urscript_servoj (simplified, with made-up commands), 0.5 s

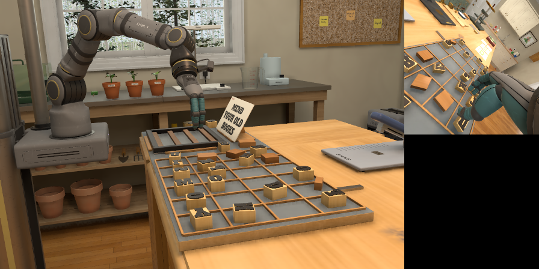R joints 47 35 1 72 -33 50 60, 403 -456 118, 0 1 -100, -1 -100 -1, 41, tips 13 13 104, 18 66 105, 3 67 105. Torso joints 533. Base. Camera 222 -1319 297, 21 95 -23, 97 -23 -4
servoj([0.8281, 0.6122, 0.0181, 1.2632, -0.5794, 0.8682, 1.0546])
rq_move(125)
set_thumb([0.013, 0.013, 0.104])
set_index([0.018, 0.066, 0.105])
set_middle([0.003, 0.067, 0.105])
set_torso([0.533])
set_base([0.000, 0.000, 0.0000])

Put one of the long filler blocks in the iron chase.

servoj([0.7530, 0.7566, -0.0331, 1.1379, -0.6120, 0.9246, 1.2153])
rq_move(124)
set_thumb([0.013, 0.012, 0.104])
set_base([0.000, 0.000, 0.0001])
